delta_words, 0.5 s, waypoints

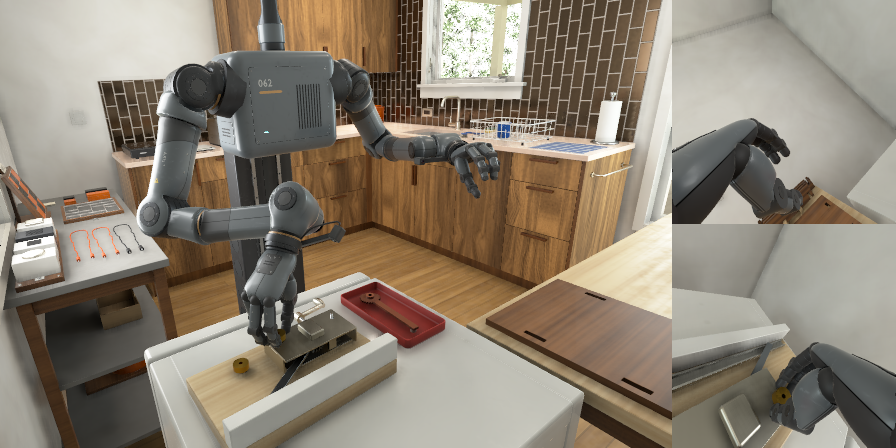R -114 401 592, 2 100 -2, -46 -1 -89, 21, tips 17 27 124, 25 64 125, 6 65 125, -14 43 57. L 312 228 874, 15 65 -75, -13 76 64, 48, tips 17 -15 124, 26 -79 125, 6 -79 125, -13 -40 66. Camera 482, -1 33 94, 100 4 0

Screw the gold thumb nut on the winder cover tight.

R up 4 away 2 tipnear 1 ccw 46 tipleft 1 open 16t500493500i501510500m500508500r500499504 L left 1t500500500i500500500m500500500r500500500
